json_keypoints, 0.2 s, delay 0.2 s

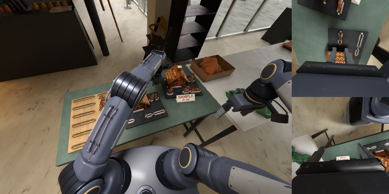R 215 -395 1119, 0 0 -100, 0 100 0, 110. L 534 -131 978, 0 0 -100, -98 -21 0, 26. Base. Camera 45 -11 1537, 59 -7 -81, -12 -99 0
{"right": {"points": [215.0, -394.9, 1238.5, 214.7, -459.7, 1118.4, 214.7, -329.7, 1118.6]}, "left": {"points": [534.3, -130.3, 1097.5, 512.0, -135.4, 977.6, 556.5, -125.9, 977.5]}, "base": [0.0, 0.0, 0.000]}

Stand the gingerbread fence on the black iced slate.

{"right": {"points": [214.8, -394.6, 1238.7, 214.5, -459.3, 1118.6, 214.6, -329.3, 1118.8]}, "left": {"points": [485.5, -63.5, 1136.4, 462.9, -68.3, 1016.5, 507.4, -58.9, 1016.3]}, "base": [0.1, -0.2, 0.000]}
